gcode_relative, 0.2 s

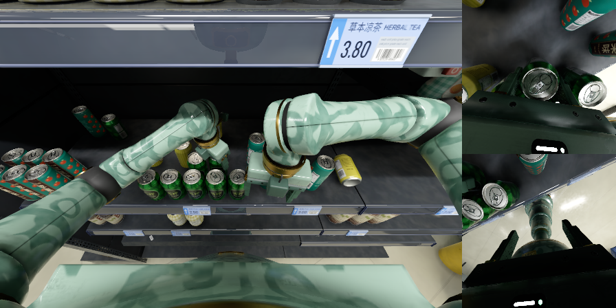R 255 -90 177, 0 0 -100, -18 -98 0, 89. L 417 46 98, 15 -15 -98, -70 -71 0, 65. Base. Head 0 50. Camera 89 0 525, 64 0 -77, 0 -100 0

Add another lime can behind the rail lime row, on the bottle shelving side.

T2 G91 G1 X-0.6 Y0.2 Z-0.5 A0.0 B0.0 C0.0 S54.6
